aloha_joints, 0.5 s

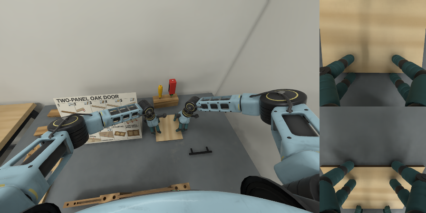R joints 81 41 -118 88 -86 46 44, 471 -172 19, 0 22 -98, -100 -1 0, 64, tips 19 -40 131, 19 40 131, -19 40 131, -19 -40 131. L joints 63 13 -94 72 -105 61 -120, 471 -23 19, 0 -23 -97, -100 0 0, 64, tips 19 40 131, 19 -40 131, -19 -40 131, -19 40 131. Torso joints 770. Base. Camera 129 -8 664, 62 -6 -78, -10 -99 0
[1.106, 0.235, -1.640, 1.253, -1.838, 1.063, -2.097, 0.57, 0.019, 0.040, 0.131, 0.019, -0.040, 0.131, -0.019, -0.040, 0.131, -0.019, 0.040, 0.131, 1.406, 0.715, -2.057, 1.532, -1.507, 0.808, 0.762, 0.57, 0.019, -0.040, 0.131, 0.019, 0.040, 0.131, -0.019, 0.040, 0.131, -0.019, -0.040, 0.131, 0.770, 0.000, 0.000, 0.000]

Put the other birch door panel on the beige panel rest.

[1.116, 0.233, -1.633, 1.268, -1.830, 1.070, -2.090, 0.58, 0.019, 0.040, 0.131, 0.019, -0.040, 0.131, -0.019, -0.041, 0.131, -0.019, 0.040, 0.131, 1.420, 0.718, -2.051, 1.554, -1.505, 0.814, 0.777, 0.57, 0.019, -0.040, 0.131, 0.019, 0.040, 0.131, -0.019, 0.040, 0.131, -0.019, -0.040, 0.131, 0.769, 0.000, 0.000, 0.000]
